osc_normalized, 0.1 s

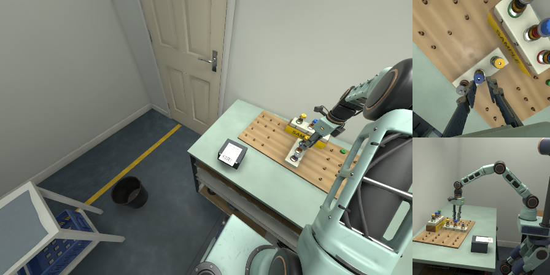R 608 16 107, 0 1 -100, 89 -45 0, 30. Base. Camera -20 181 673, 50 38 -78, 61 -80 0

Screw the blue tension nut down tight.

[0.018, 0.062, 0.000, 0.000, 0.000, 0.000, 0.57, 0.000, 0.000, 0.000]
